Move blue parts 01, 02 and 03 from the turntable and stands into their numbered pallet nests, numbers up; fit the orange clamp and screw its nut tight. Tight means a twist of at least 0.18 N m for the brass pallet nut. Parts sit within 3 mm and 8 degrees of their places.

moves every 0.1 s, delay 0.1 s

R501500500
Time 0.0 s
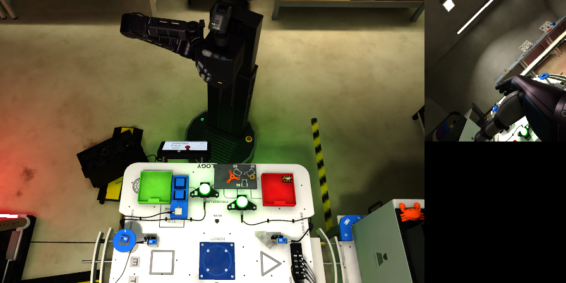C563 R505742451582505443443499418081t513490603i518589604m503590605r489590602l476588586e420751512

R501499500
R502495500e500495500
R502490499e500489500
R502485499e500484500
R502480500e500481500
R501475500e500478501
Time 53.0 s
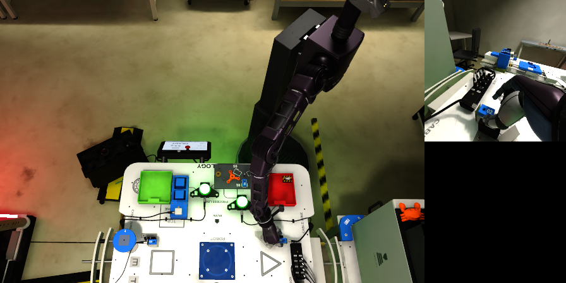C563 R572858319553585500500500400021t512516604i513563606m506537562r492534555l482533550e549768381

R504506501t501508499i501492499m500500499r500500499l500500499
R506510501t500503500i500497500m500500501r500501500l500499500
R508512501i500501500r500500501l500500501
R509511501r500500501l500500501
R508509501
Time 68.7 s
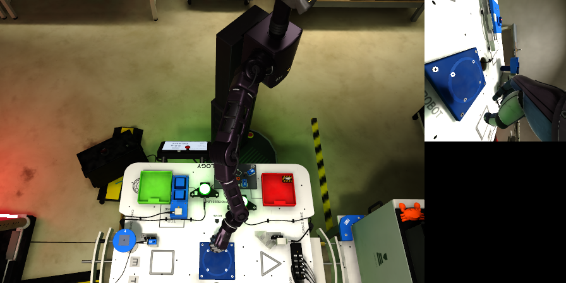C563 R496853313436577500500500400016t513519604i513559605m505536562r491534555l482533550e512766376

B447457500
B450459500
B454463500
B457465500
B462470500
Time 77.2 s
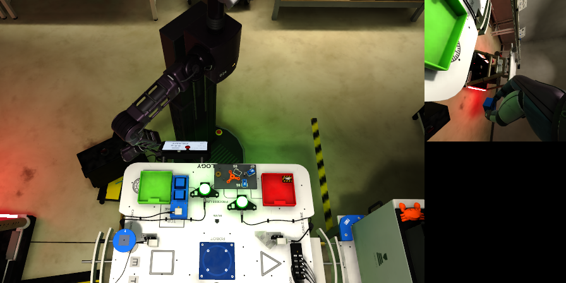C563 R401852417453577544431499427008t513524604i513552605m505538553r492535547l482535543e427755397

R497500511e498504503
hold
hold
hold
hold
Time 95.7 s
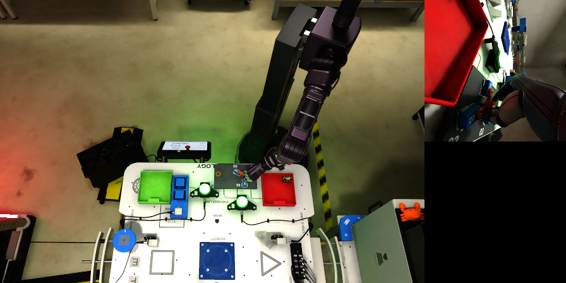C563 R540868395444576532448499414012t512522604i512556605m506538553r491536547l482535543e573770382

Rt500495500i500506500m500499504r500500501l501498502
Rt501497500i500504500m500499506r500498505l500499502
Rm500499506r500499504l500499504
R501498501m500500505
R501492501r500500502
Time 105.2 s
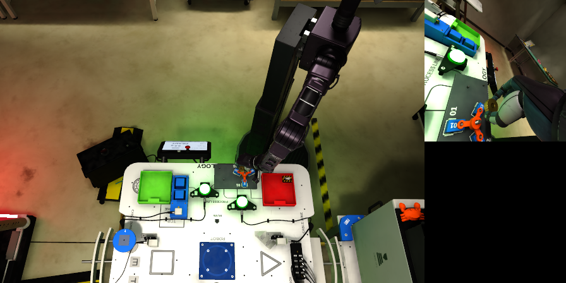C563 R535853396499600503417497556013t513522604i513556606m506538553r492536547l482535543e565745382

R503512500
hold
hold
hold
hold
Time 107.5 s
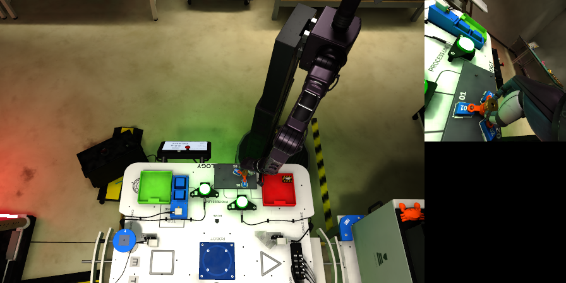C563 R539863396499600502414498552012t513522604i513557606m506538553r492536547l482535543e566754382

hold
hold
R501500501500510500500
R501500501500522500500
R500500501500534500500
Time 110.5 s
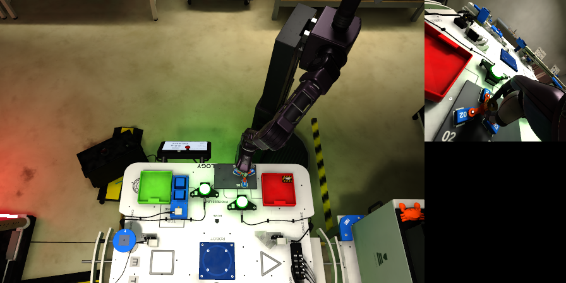C563 R539864396497600499467498406012t514522605i514557606m506538553r492536547l482535543e556763391

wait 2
Rt501510497i501488496
Rt500504499i500495499
Rt500499500i500501500
Rt500497500i500503500
R501500501t500495500i500504500
Rt500494500i500505500m500499503r500500501l500499502
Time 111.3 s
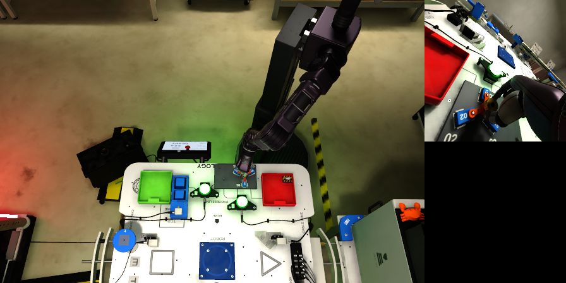C563 R539864396498600499464498407015t514521604i513559606m506538553r492536547l482535543e556762391

Rt499496500i500503500m500499506r500498505
Rm500499506r500499504l501498505
Rm500500505l500500503
R502496500m500500504r500500502l500500503
R502492500
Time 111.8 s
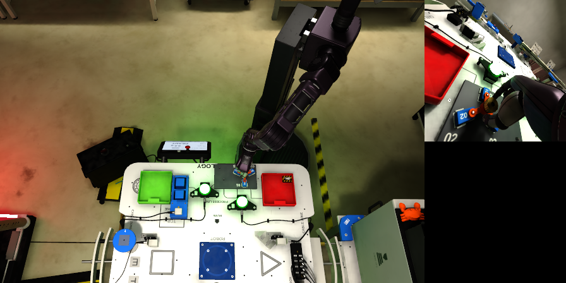C563 R539864396498600499464498407022t513516604i513564606m506536559r492535551l482533547e556763391

R501488500r500500502
R501486501r500500502l500500501
R501487501
R501490501r500499502l501499501
R501494500
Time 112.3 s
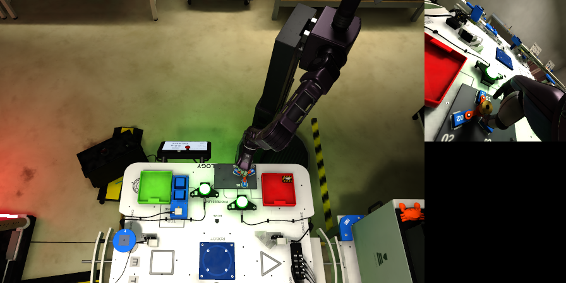C563 R539858396498600499464498407022t513515604i513564606m506536562r492534554l481534549e558759388

hold
hold
hold
Rt500498500i500502500m499500502
Rt500491501i501510501m499503515
Rt500482501i504519500m499517533
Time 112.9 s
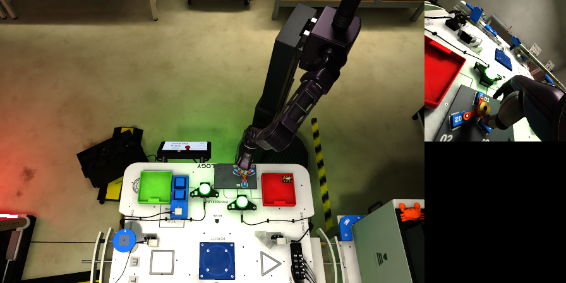C563 R539857396498600499464498407024t513514605i513565606m505536564r492533556l482533550e558758388

Rt500478499i505520499m500544538
Rt500483497i505514498m501545526
Ri503507498m501532508
Rm501516500
Rt500499500
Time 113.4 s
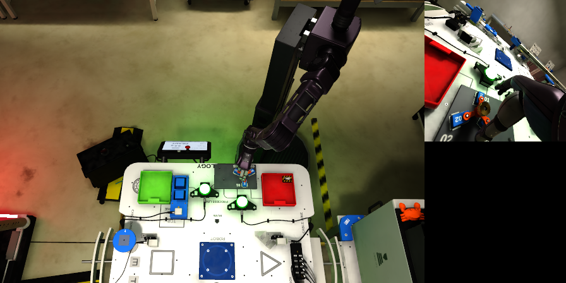C563 R539857396498600499464498407081t513490603i519587605m505584606r492533556l482533550e558758388

Rt500505501i501498500m500496500
R502499501500491500500t500517502i501490500m500488500
R501499500500480500500t500516501m500488500
R500500500500465500500t500512500i500494499m500488500
R500500500500453500500t500510500i500492499m500488500
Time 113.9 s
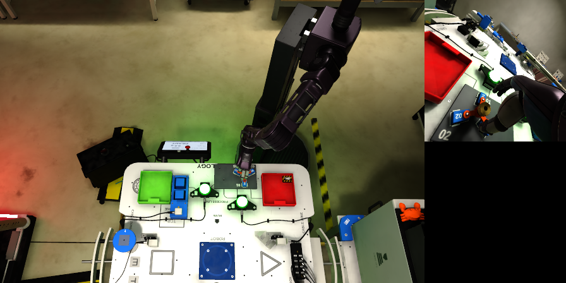C563 R539857396498600498482498402059t513505605i520576606m505576605r492533556l482533550e558758389

R501499501500446500500t500512500i500489500m500488500
R501499501500443500500t500505500i500489500m500493500
R501499500500443500500t500503500i500495500m500495500
R501499500501442500500t500503500i500495500m500497500
R502499500501443500500
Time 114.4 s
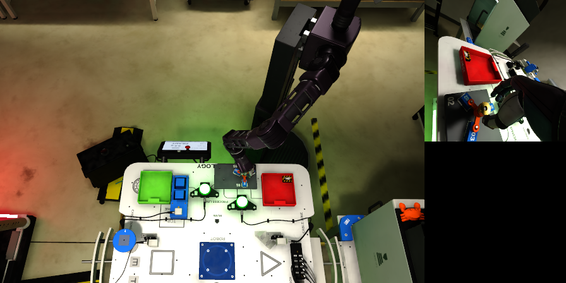C563 R539857396500600497570498429036t513515605i520564606m505562605r492533556l482533550e554761392

R502500500501443500500t500503499i500497499m500498499r500500499
R502500500501443500500t500501500i500499500m500499500r499500500
R501499501501443500500
R502499500500443500500
R502499500500442500500
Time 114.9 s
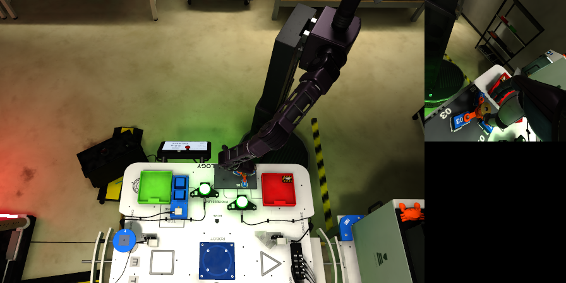C563 R539857396502600499599498512030t513518605i520561605m505560605r491533555l482533550e556761391

R503499500501442500500r501500500
R503500501501443500500
R503502501501443500500
R503504501501442500500
R502505501501443501500
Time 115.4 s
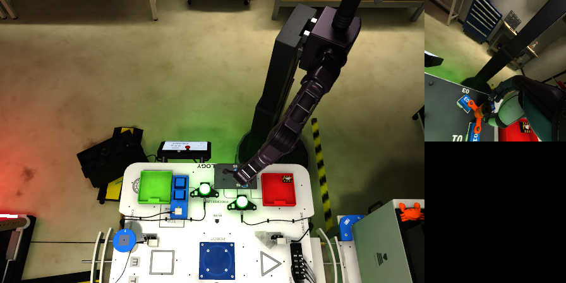C563 R539858396502600502532498595030t513517605i520560606m505560605r492533556l482533550e562757385

R503505501501443501500
R503505501500445500500
R504505501500449499500
R504504501500452500500
R504504502500453500500
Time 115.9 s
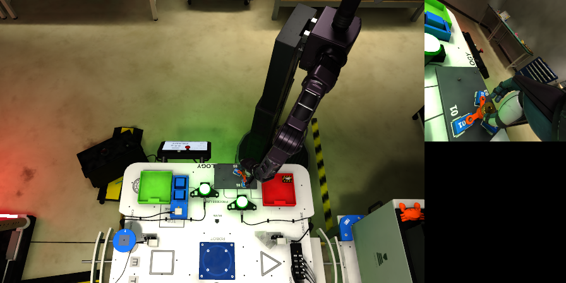C563 R539861396499600503442497581030t513517605i520560606m505560605r492533556l482533550e565752382

R503505502500451500500
R503505502500451500500
R502505502500450500500
R503504503500456499500
R503503503500466499500
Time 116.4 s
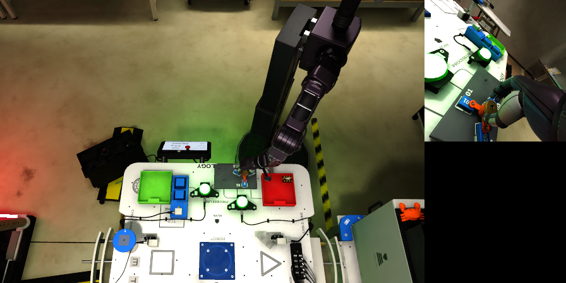C563 R539863396497600502400497508030t513517605i520560606m505560605r492533556l482533550e565755383

R503501502499481500500
hold
R502500501500499500500
hold
hold
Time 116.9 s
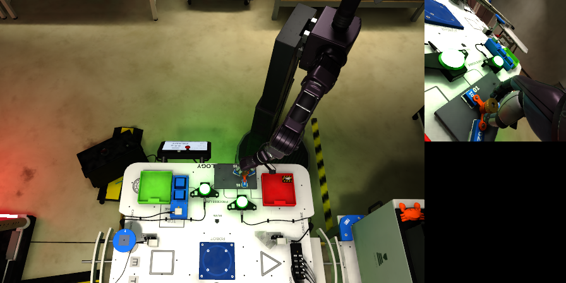C563 R540864396497600501401497484030t513517605i520560606m505560605r492533556l482533550e564757384

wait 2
R501499501t500506500i500494500m500495500
hold
Rt500506500i500494500m500495500
Rt500502499i500497499m500499499
Rt500507498i499495499m500497499r500500499
Rt501512497i499493498m500495498r500500498l500500498
Rt501515496i498491498m500494498r500500497
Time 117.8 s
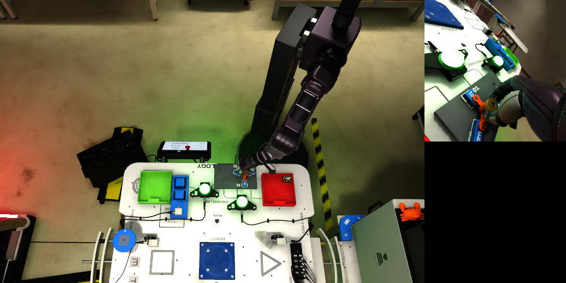C563 R539864396497600501401498485022t513522605i521557606m505556605r492533555l482533550e564757384

Rt501514496l501500498
R501499501500501500500m499493497r500500498l501500498
R501499501500509500500i499491497r500500498
R501499501500521500500m500493498r500500498l500500498
R500499501500535501500
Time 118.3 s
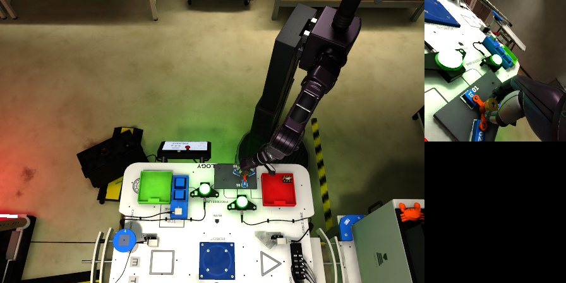C563 R539864396497600502400498493021t513523604i521556606m505556605r492533551l483533546e564757384

R500499501500546501500m500494498r499500498l500500498
R500499501500550500500
R500499500500550500500
R500499500500549500500t502515496i498493498m500496498r500501498l500501499
R500499501500549500500
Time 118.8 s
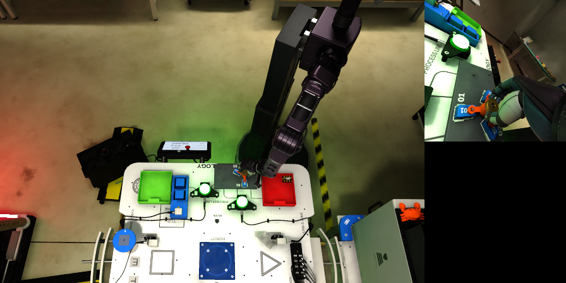C563 R539864396499600503425497566021t511522604i521555605m505555605r492533549l482533544e565755383

R500499501500550500500
R500499501500553500500t504515496m500495498r500501499l500501499
R500499501500554500500
R500499501500555499500
R500499501499556499500
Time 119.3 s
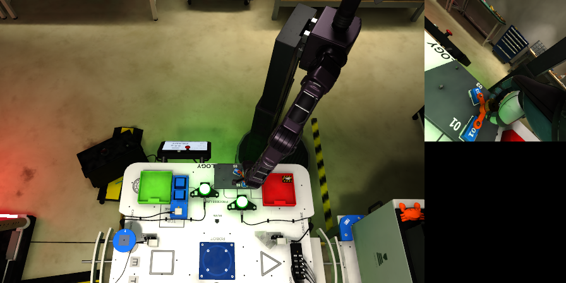C563 R539864396501600502507497600021t511523604i520556605m505556605r492535547l482535543e563759385

R500499501499556500500
R500499502500556500500t504514496i499491498m500493498r500501500e486516515
R500499502500557499500
R500499502500556499500
R500499502500556500500
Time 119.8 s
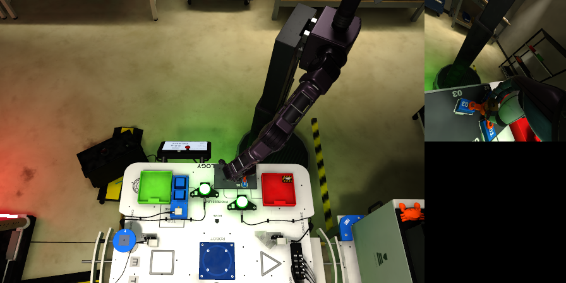C563 R539864395503600499587498550021t513523604i521557606m505556605r492535547l482535543e556766392

R500499503500557500500
R500499503500557500500
R501499503500556499500
R501499503500556499500
R501499503500557500500
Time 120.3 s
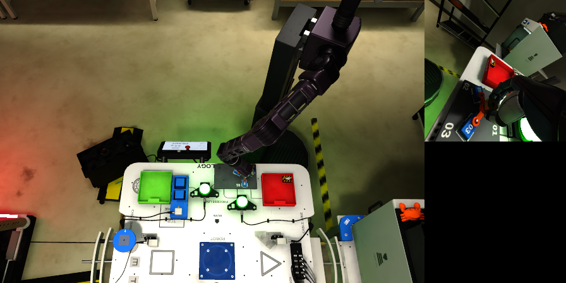C563 R539864395501600497590498456020t514523604i521557606m505556605r492536547l482535543e550765397

R502500502500557500500e502496497
R502500502500556500500
R502499502500555500500
R502499502500550500500
R502499502500540500500
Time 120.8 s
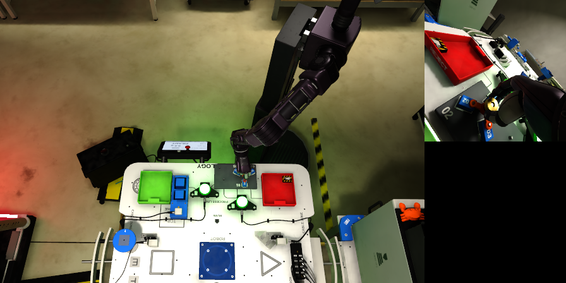C563 R539864396498600497514498401020t514523604i521556606m505556605r492536547l482535543e551763396

R502499502500528500500
R501499502500514500500t501513496i498490497m500494498
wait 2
Rt501511497i498491497m500495498
Rt500505499i499496499m500498499
Rt500499500i500501500m500501500
Rt500497500i500503500m500502500
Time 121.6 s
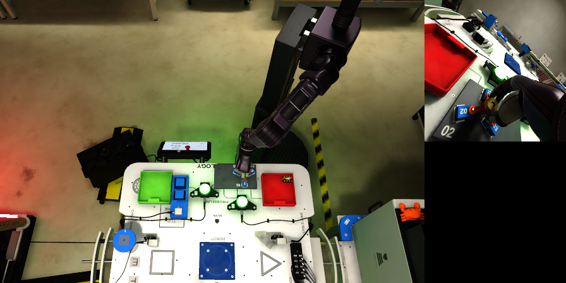C563 R539864396498600498480497402022t514523604i521557606m506557605r492536547l482535543e552762394

Rt500496500i500504500m500504500
Ri500502500
R502500500
hold
Ri500501500r500500501l500500501
R501499500500492500500i499500500r500498503l501498502
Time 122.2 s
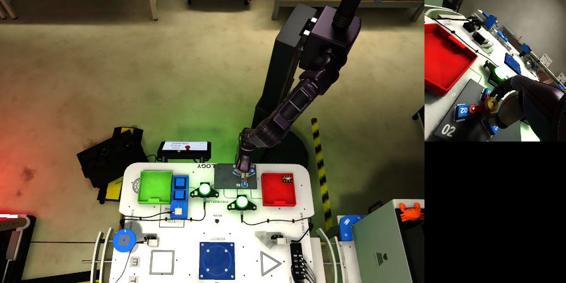C563 R539864396498600498481498402030t513519604i521561606m506561605r492536547l482535543e552762394

R501499500500481500500t499499500r500499505l500499504
R500500500500466500500r500499503l500499503
R500500500500454500500r500500502
R500499500500448500500r500500502l500500501
R501499500500445500500i500499499l500500501e499507503
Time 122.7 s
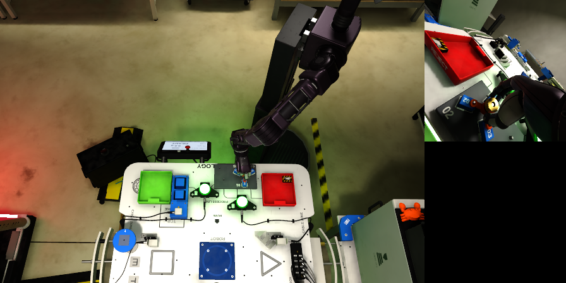C563 R539864396499600497523498403031t513518604i520561606m506561605r492534552l482533547e551763396

R501499501500444500500r500500502l500500501
R502499500500444500500r500500502l500500501
R501499500500444500500l501500502
R501499500500444500500l501500502
R501499500500444501500
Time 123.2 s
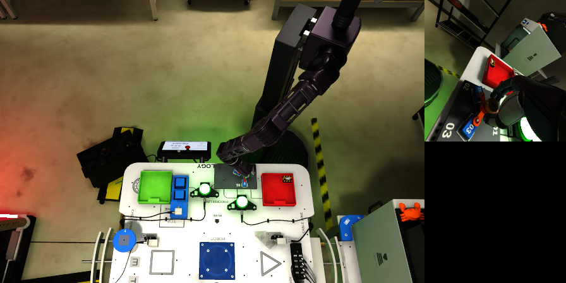C563 R539864396502600497593497464030t513518604i520560605m506561605r492534555l482533548e551766397

R502499500501444501500
R503500500501445501500
R503500500501445500500
R502499500500444500500
R502498501501445500500
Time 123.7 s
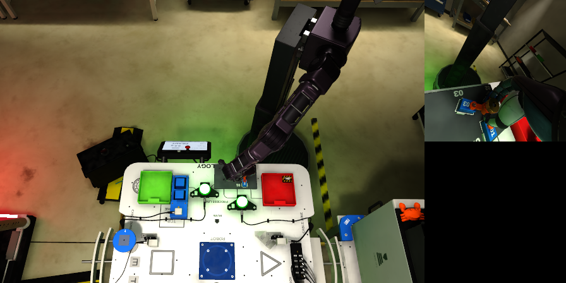C563 R539864395503600500575498566030t513518604i520560605m506561605r492534555l482533550e556767392

R503498501501445501500
R503499501500445501500
R503499501500444501500
R503499502501444500500
R504499501501447500500
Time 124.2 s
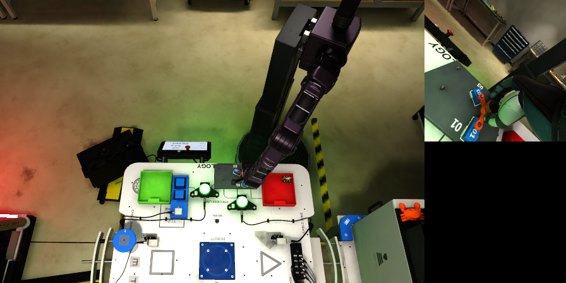C563 R538864396501600502497498600030t513518604i520560605m506561605r492534555l482533550e563760385

R504500501500449500500
R504500502500451500500
R504500503500452500500
R503499503500451500500
R503499502500449500500
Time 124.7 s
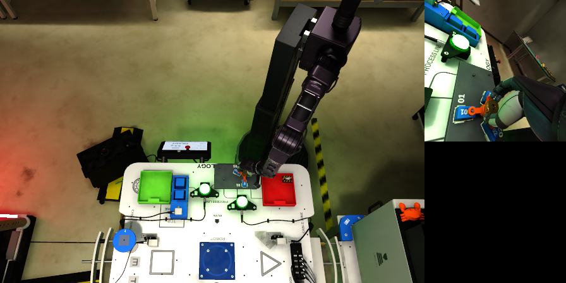C563 R539864396499600503420497560030t513518604i520560605m506561605r492534555l482533550e565755383

R503500502500450500500
R503500502500459500500
R503500503499472499500
R503500503500485499500
R502500502500495500500
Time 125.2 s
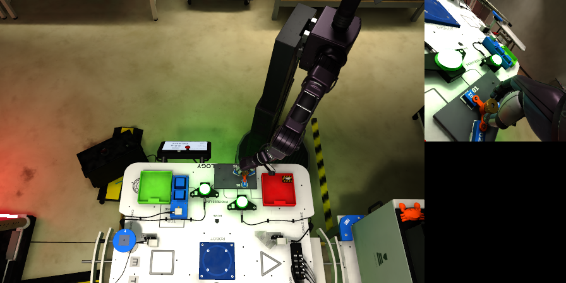C563 R539864396498600501401498486031t513518604i520560605m506561605r492534555l482533550e565757383

hold
hold
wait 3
R500499501
hold
hold
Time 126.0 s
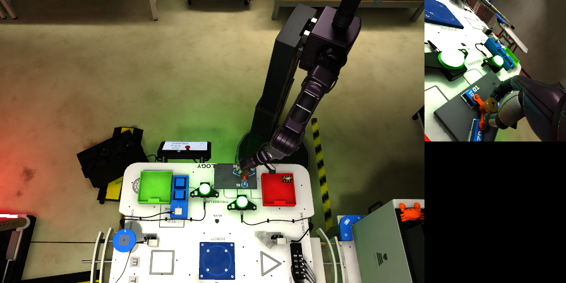C563 R539864396497600501401497485031t513518604i520560605m506561605r492534555l482533550e564758384

hold
R500499500499500498500t500505500i500496500m500495500
R500499500499500497500
R500498500499500498500m500495500
Rt500499500i500496500m500495500
Rm500495500
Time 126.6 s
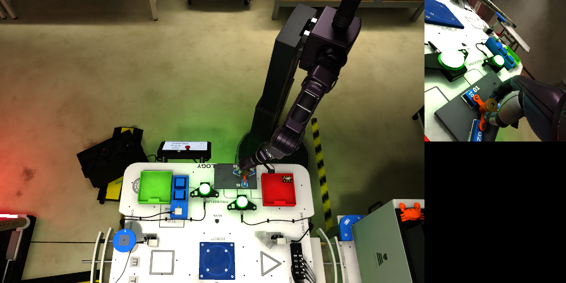C563 R539864396500600500401500485024t512520605i520557605m506557605r492534555l482533550e564757384

R501500501500502500500t500501500i499500501m500499500
R502500501500511500500t501508499i499500500m500498499
R501500500500522500500t501514497i499497499m499496498r500500498l500500498
R500499500500536500500t502516496i499494498m499493497
R500499500500546501500t503514496r500500497l500500498
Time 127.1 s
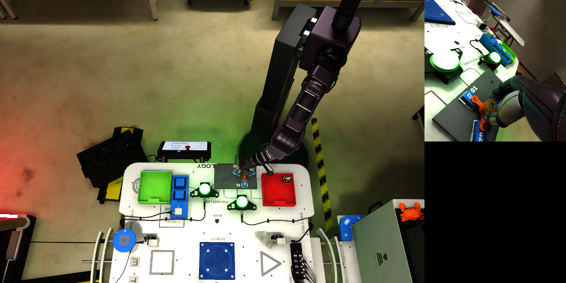C563 R539864396500600500400500500022t511521605i520556605m505555606r492534555l482533549e565756383

R500499500500550501500m500495498l500500498
R500499500500549500500m500496498r500500498
R500499500499548500500r500500498l501500498
R499499500499547500500r500500498
R499499500500547500500
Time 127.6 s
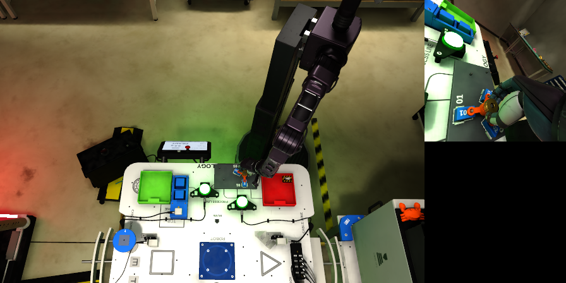C563 R539864396500600500431500573021t510521604i520555605m505554605r492534551l482533546e565755383

R499499500500550500500t505514497r500500498l500500498
R499499500500554500500
R499499500499557499500
R499499501499559499500t506514497r499501499l500501499
R499499501499559500500
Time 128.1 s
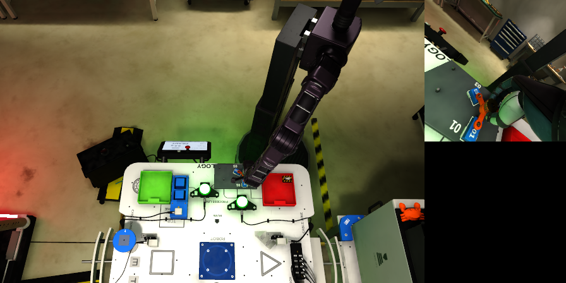C563 R540864396499600500514500599021t510521604i520556605m505554605r492534549l482533544e563760385

R499499501500558500500
R499499502500558499500
R499499502499558499500t504512497i499493498m500494498r500501499l500501500
R499499502499559500500e487506512
R500499503500558500500
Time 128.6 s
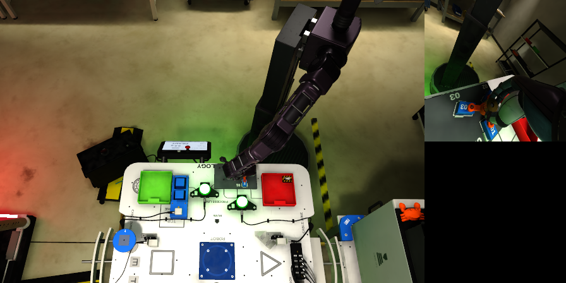C563 R539864395500600500587500549021t512522604i520557605m505554605r491535548l482534543e556766392

R500499503500559500500
R500499503500558500500
R500499503500558500500
R501499502500558500500
R501499502500558500500
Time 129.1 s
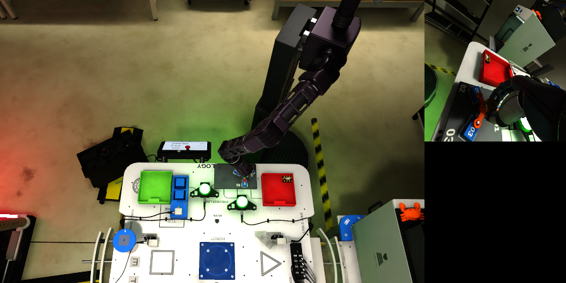C563 R539864395500600500587500451021t512522604i520557605m505554605r492535547l482535543e552765395

R501499502500558500500
R502499502500558500500
R502499502500556500500
R502499501500546500500
R502499501500535500500
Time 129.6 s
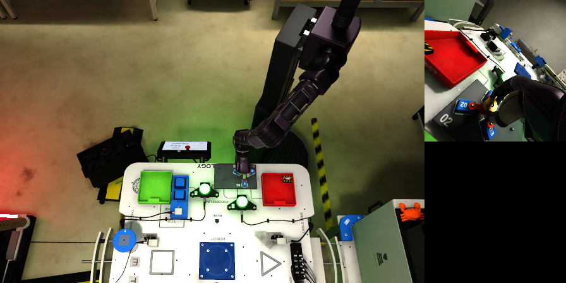C563 R539864396500600500496500400020t513522604i520557605m505554605r492535547l482535543e553762393

R503499501499520500500t501512496r500501500
R503499501500508500500
hold
R502499500
hold
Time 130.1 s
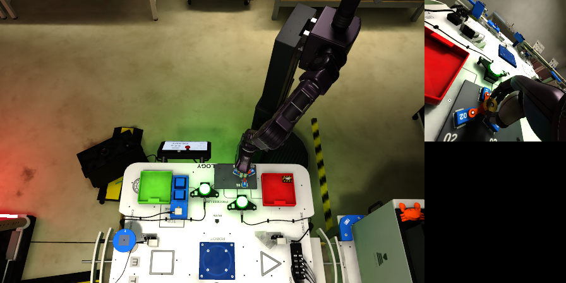C563 R539864396500600500464500407020t512522604i520556605m505554605r492536547l482535543e555761392

Rt501507499i499496499m500497499
Rt500501500i500499500m500499500
Rt500498500i500502500m500502500
Rt500497500i500504500m500504500
hold
Ri500501500
R501500501500495500500t501500500m500503500r500500501l500500501
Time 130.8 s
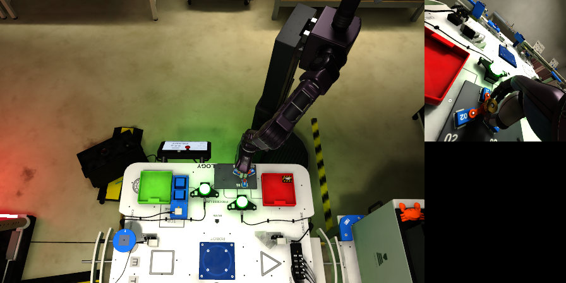C563 R539864396500600500464500407028t512519604i520560605m505558605r492536547l482535543e555761392

R501500501500485500500r500498503l500498502
R501499500499472501500t501500500i500501500m501502500r500497504l500499502
R501499500499458500500i500501500r500499505l500499505
R501499501500448500500
R501500501500444500500r500501503
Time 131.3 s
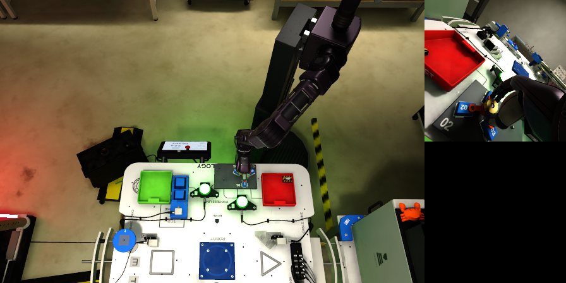C563 R539864396500600500509500400029t513519604i520561605m505560605r492534552l482534547e553762393

R501500501500443500500r500500502
R501499501500442500500
R501499500500442500500l501500501e502507501
R502499500500442500500
R502499501501443501500
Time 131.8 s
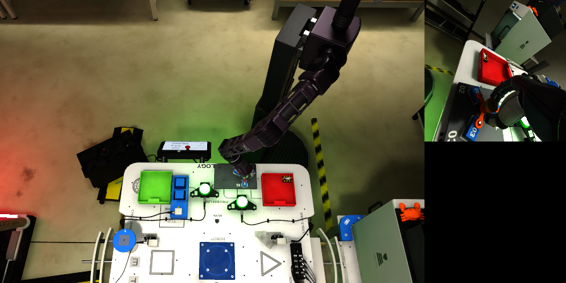C563 R539864396500600499584500446029t513518604i520561605m506560605r492534555l482533549e552765396

R502499501501443501500l500499500
R502499501500443500500
R502499501500443500500
R502499501501443501500
R502499500501442501500
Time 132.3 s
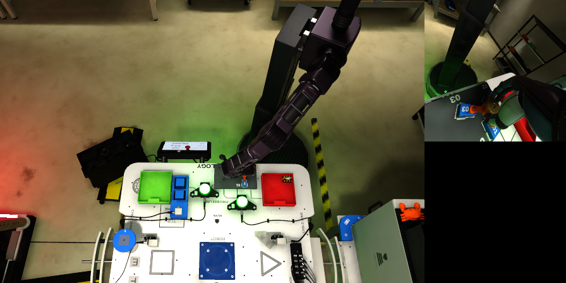C563 R539864396500600499586500552029t513518604i520561605m506560605r492534555l482533550e556766392

R502499500500442500500
R502499501500443500500
R502499501501443501500
R502499501501442501500
R503499501500444500500
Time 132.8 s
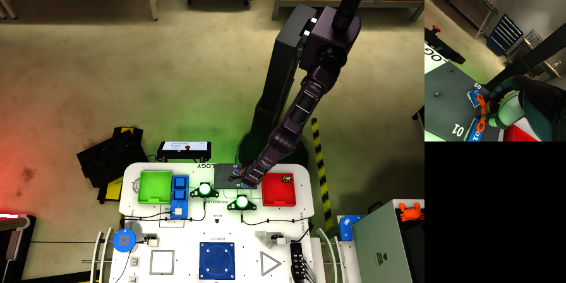C563 R538864396500600500501500600029t513518604i520561605m506560605r492534555l482533550e563760385

R503499501500449500500
R503499501500452500500
R503500502500454500500
R503500502500454500500
R503500502500453500500
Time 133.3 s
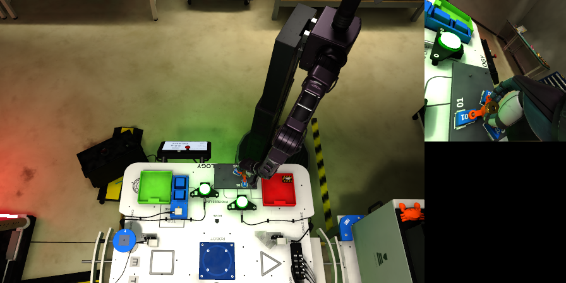C563 R538864396500600500424500564030t513518604i520561605m506560605r492534555l482533550e565755383

R503499503500450500500
R503500503500452500500t499501500
R504500503499460499500
R503500503499472499500
R503500503500486500500
